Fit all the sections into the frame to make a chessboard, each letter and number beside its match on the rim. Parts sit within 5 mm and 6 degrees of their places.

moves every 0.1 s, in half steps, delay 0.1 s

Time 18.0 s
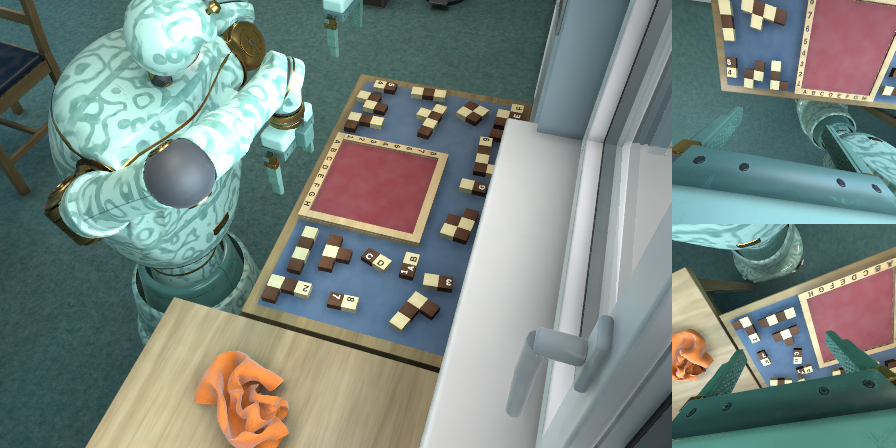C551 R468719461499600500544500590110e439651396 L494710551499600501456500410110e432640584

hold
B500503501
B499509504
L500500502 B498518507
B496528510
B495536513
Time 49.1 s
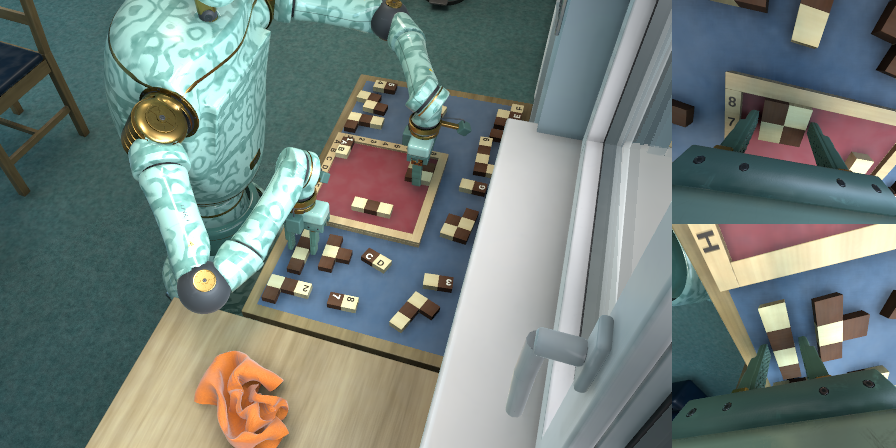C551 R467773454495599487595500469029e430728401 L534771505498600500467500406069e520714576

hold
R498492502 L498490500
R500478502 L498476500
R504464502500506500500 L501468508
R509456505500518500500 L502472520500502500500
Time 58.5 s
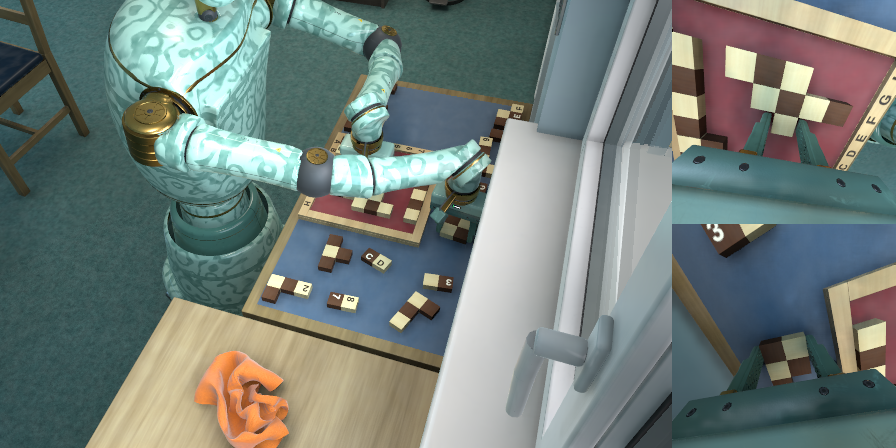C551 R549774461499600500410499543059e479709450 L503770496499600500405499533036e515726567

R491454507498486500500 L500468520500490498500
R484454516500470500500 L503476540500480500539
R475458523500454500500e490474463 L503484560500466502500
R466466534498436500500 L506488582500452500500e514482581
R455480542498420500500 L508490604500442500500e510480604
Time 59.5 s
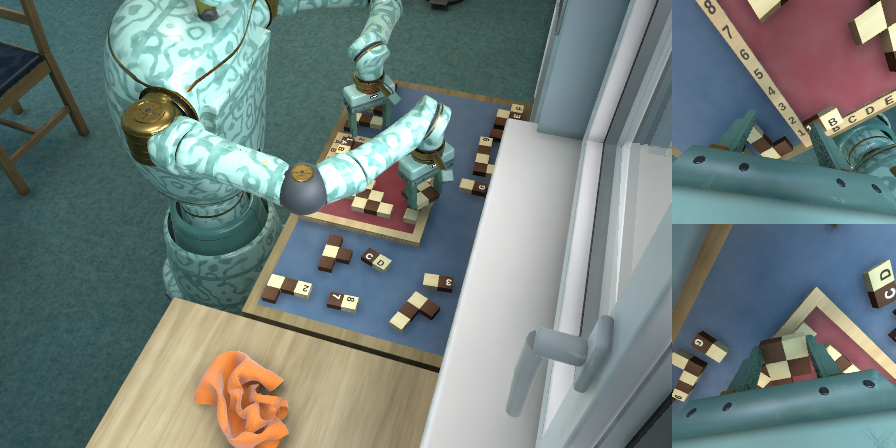C551 R532761477502600496422499438059e474704435 L506762538500600499411500454075e517713606

R462516539498426500500 L511508624500432500500
R469516530500442500500 L508512616500436500500
R478510521500462498500 L506514600502444500500
R489504509500480498500 L505514574502458502500
R496502502 L504510550502474502500
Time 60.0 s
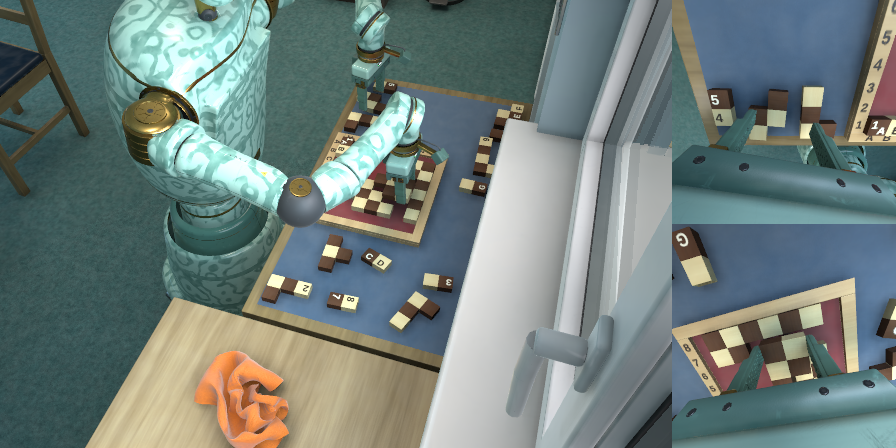C551 R524765485505600497466499406059e472710433 L508765568500600499450499413075e499707638

L503506528502486500500
hold
L498500502500498500500
hold
L500498500
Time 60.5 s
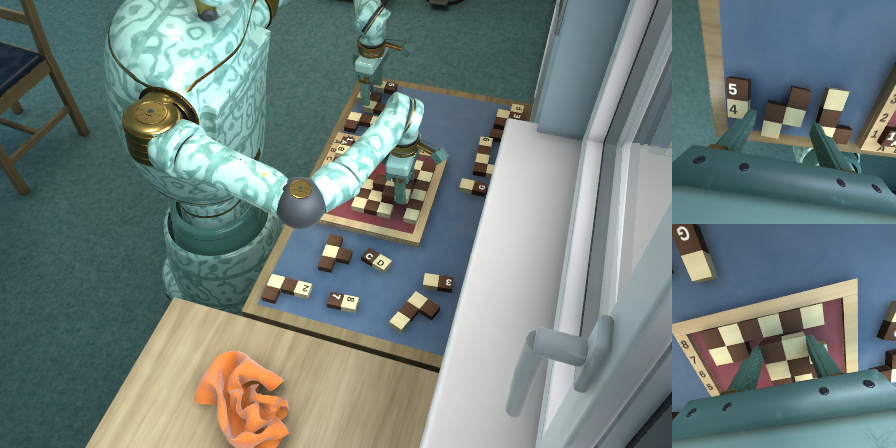C551 R524765485505600498467499406059e472711433 L508766573499600500459499409075e493706643

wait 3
R500502502 L498504498
R500504502 L498508498
R500508502 L500514500500502498500
R498510500 L500518500
R494508499 L498520500500500500500
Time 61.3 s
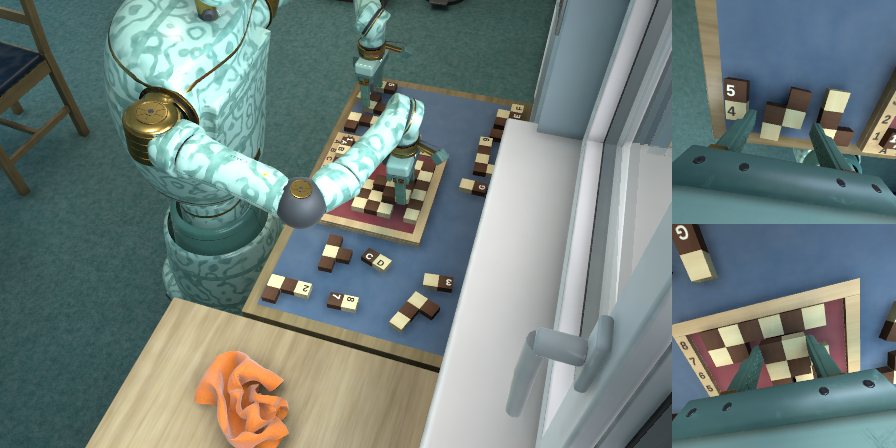C551 R524766486505600497467499406059e472711434 L508768572500600500459500409075e493707643

R492502497500500502500 L498520500
R494504499501500508500 L498516500
R498508500503500512500 L500512500
R502508500 L500508500
R502506498 L500506500
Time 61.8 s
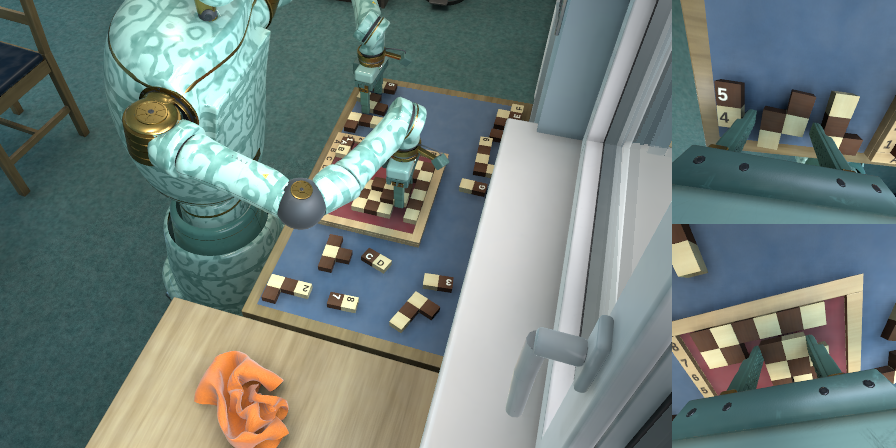C551 R523768485500600498467499406059e472712434 L508773572500600500459500409075e493709643

R500506498
R498510500
R498510500
R498508500
hold
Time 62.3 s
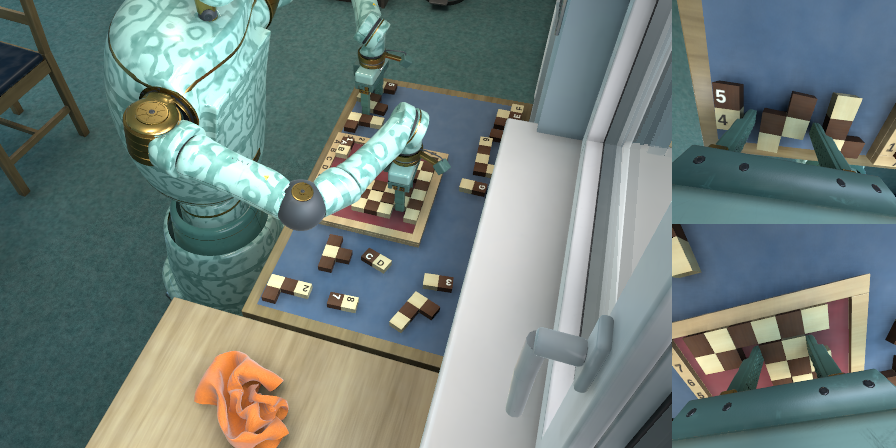C551 R523771485499600499467499406059e472714435 L508774572500600500459500409075e493709642

hold
R500500500500500500510 L498498500500500500460
R500500500500500500508 L498498500500500500460
L500500500500500500460
L500500500500500500490
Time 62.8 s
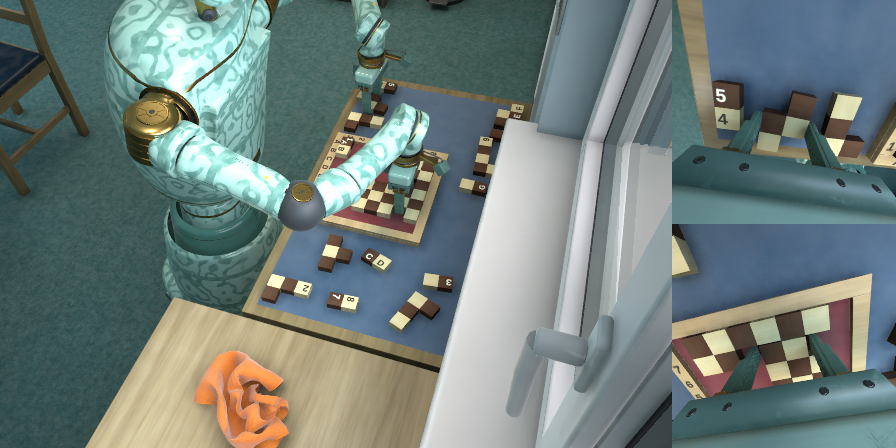C551 R523772485499600499467499406068e472714435 L508774572500600500459500409059e493709643

R498496500 L498496500500500500490
R498484500 L498484500500500500490
R498472498 L500470498
R493468489500506500500 L498460486500508500500
R487472477500516500509 L494456470500520500500
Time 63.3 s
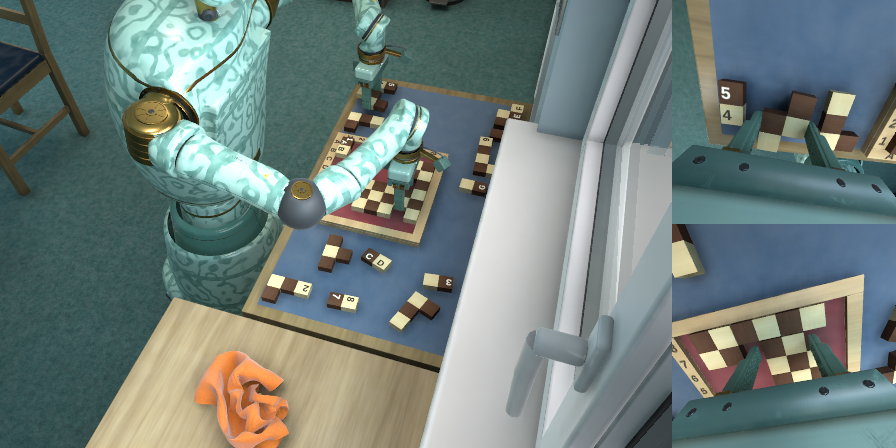C551 R523768485499600499467499406067e472713434 L508770572500600500458500409058e493708643

R477478456500530500500 L492460447500534500500
R464486438500540500500 L491466423500548500500
R454490419500554500500 L488476397500564500500
R446490404500564502500 L486486381500574500500
R442492398502568502500 L483494373500580500500
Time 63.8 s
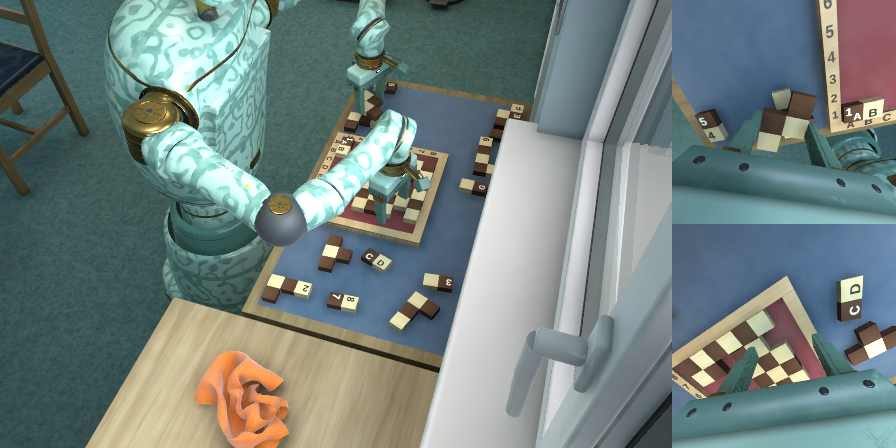C551 R515763469500600499435499424076e465707421 L506761552499600500423499436058e507709628

R441494396500568500500 L483498373500582498500e550528363
R441498396500570500500 L483506373498580498500e532536363
R441502396500570502500 L485514375498578500500e515540369
R442506398500568502500 L487518389498570500500e501538385
R442508398500568502500 L487518407498560500500e491536406
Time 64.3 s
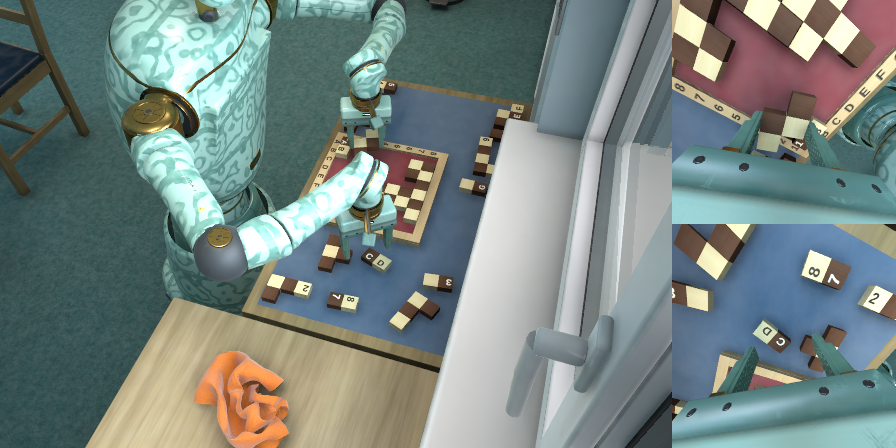C551 R500763441499600500402499479076e443703401 L503763518499600501400499505058e519716591

R449512411500560500500 L490514437498542500500
R459514426498550500500 L496508462498524498500
R470514449498536502500 L500504484498512498500
R482508468500522502500 L500502496
R492502485
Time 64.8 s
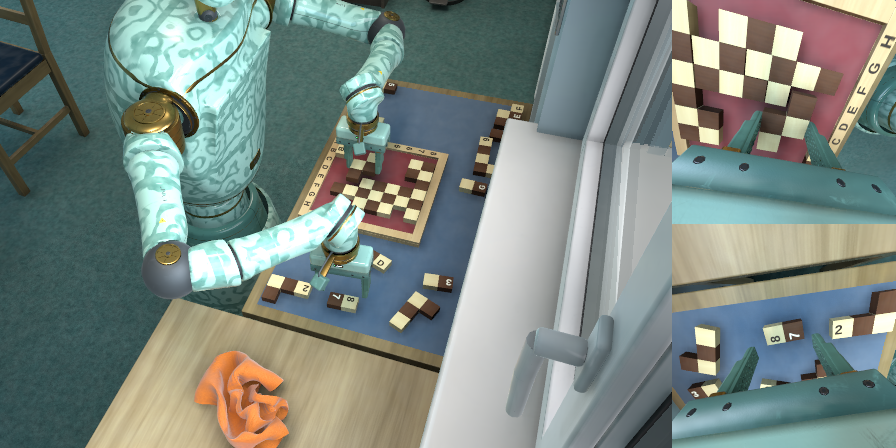C551 R489766421499600500403499525076e424702393 L501765505500600500406500533058e518721575

hold
R498498500498500500500
hold
R500500502
hold
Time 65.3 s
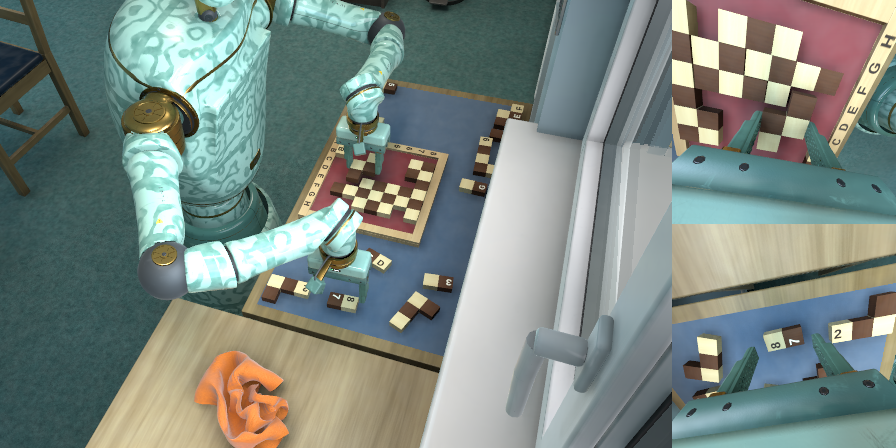C551 R488766419499600499404499528076e422702393 L501766505500600500406500533058e518722575

hold
hold
R498504500 L498502500
R498512500500498500500 L498506500
R500518500 L498510500
R500522500 L500512500
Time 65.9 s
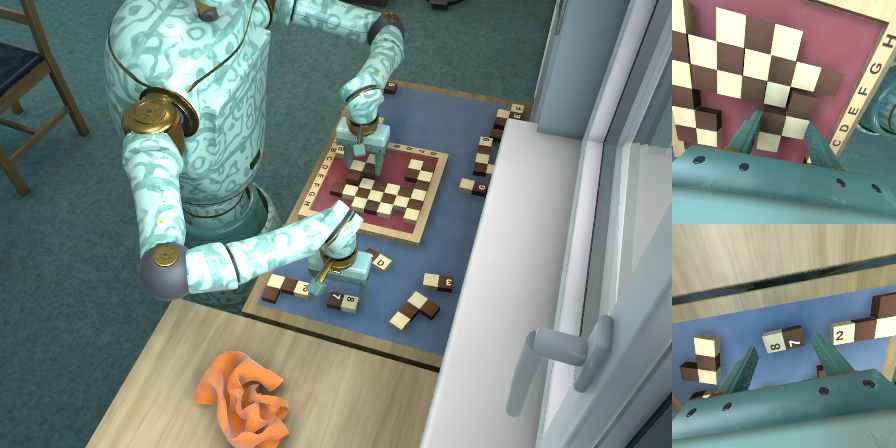C551 R488768420499600499404499527076e422703393 L501767505500600500406500533058e517722575

R498522500 L502516496
R498520500 L501518494
R500514500 L502514496
R500506500 L500508498
hold
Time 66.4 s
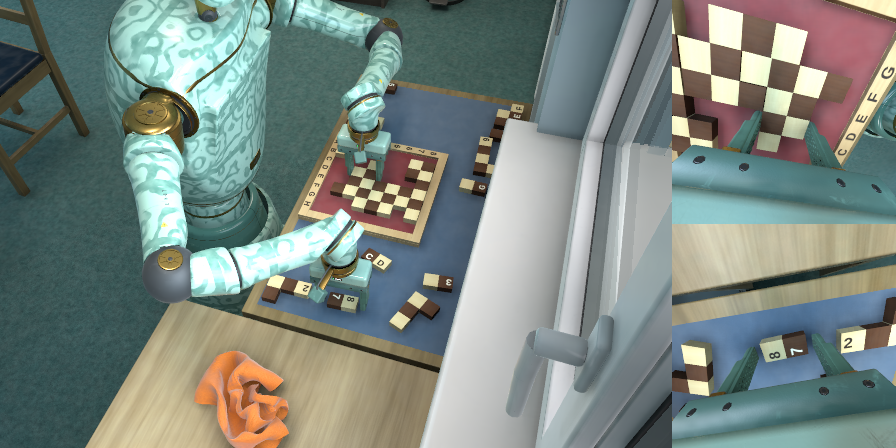C551 R488774419498600499404499527076e423705393 L501771504500600500406500533058e516726575

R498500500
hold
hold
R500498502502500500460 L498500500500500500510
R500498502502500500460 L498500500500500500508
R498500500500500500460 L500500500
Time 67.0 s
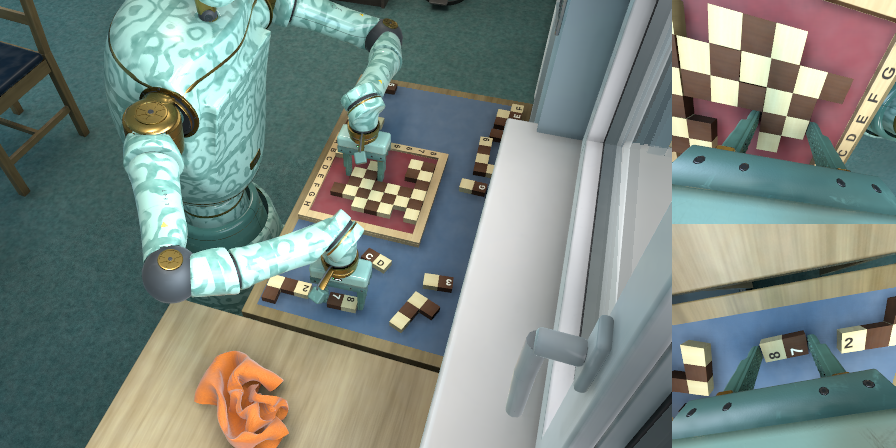C551 R488774420499600500404499527059e423705393 L501771504499600499406500533067e516726575

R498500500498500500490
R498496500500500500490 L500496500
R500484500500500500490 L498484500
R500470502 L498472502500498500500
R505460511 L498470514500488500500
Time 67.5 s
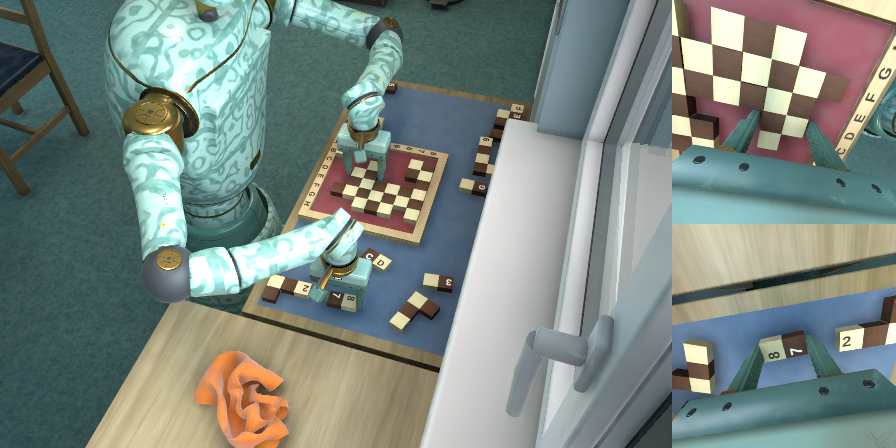C551 R488772419499600500404499527058e423705393 L501769504500600500406500533066e516725574

R511456527 L497474529502476500509e511474521
R524460548 L496480551504456500500e513470539
R534468568 L495488573506434499500e513464559
R547476591500502500500 L491492598508414501500e510456581
R555484608 L488492616510398503500e504450600
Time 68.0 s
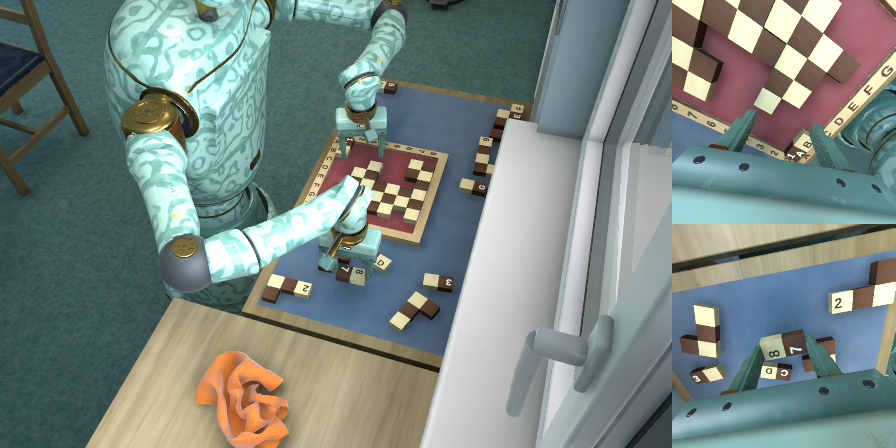C551 R494762432499600500404499527058e430701395 L500764517500600503400500493075e519717583

R558490614 L486498622511392505500e491460614
R558492614502502500500 L484504621509392507500e476472622
R560494614502504498500 L486506606507402507500e465482617
R560496614 L488510588505418507500
R558498614500502498500 L491510561505444505500
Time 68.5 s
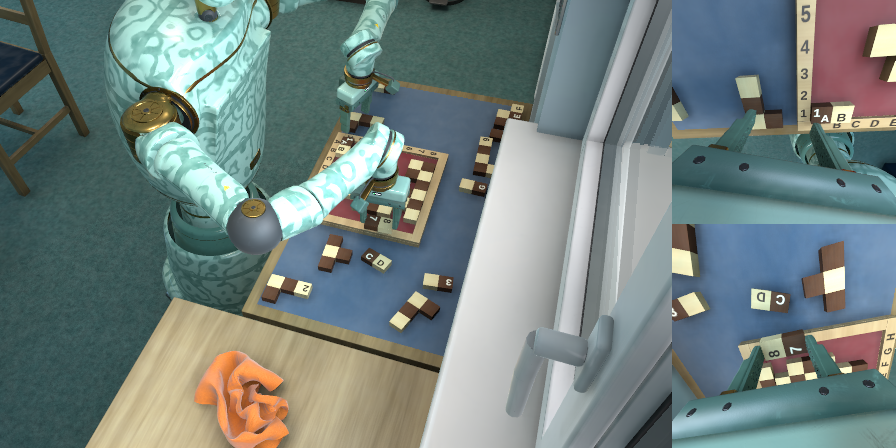C551 R510760462499600500404499529058e456698411 L496764547490599505447499415075e515708613

R560500614 L493508539502466504500
R560502612502502498500 L496504519502484502500
R560506614502502498500 L499500506
R560510614500502498500
R560514612500502498500
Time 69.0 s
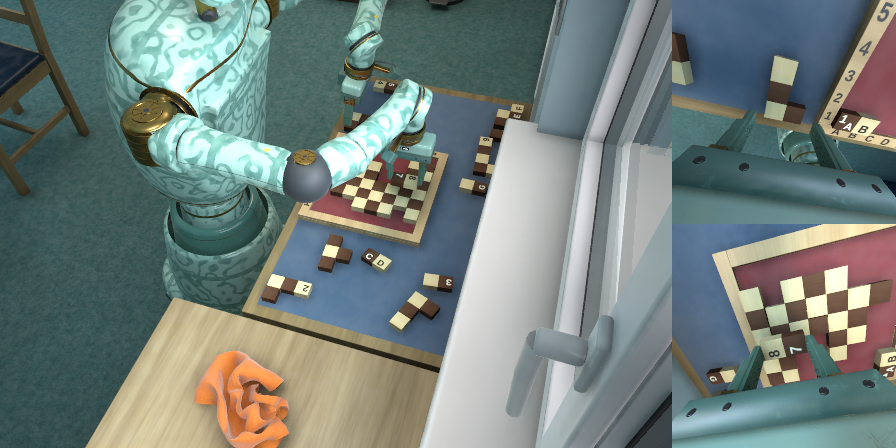C551 R526761493498600499405499531058e476699438 L495766554486599505468500405075e510707624

R552516599502502498500
R544518581
R531514557
R518508534500502498500
R510502513
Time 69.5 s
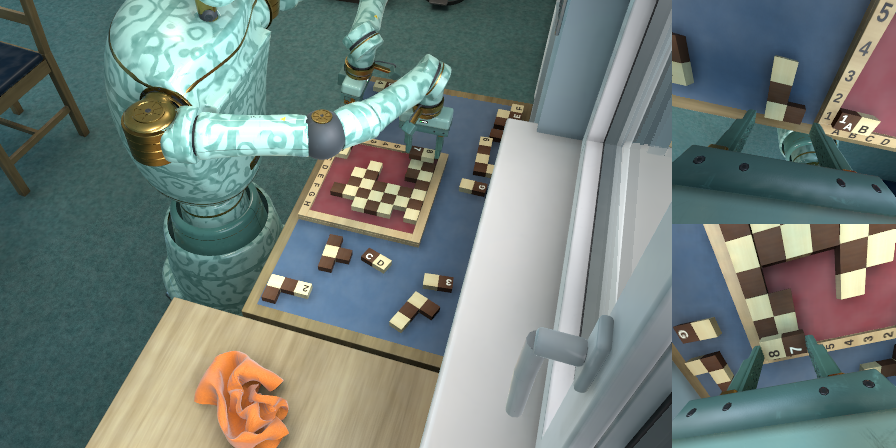C551 R537765516498600500405499532058e482703468 L495766555486599505467500405075e510707624

R504500502500500498500
hold
hold
R498500500
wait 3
L498504500
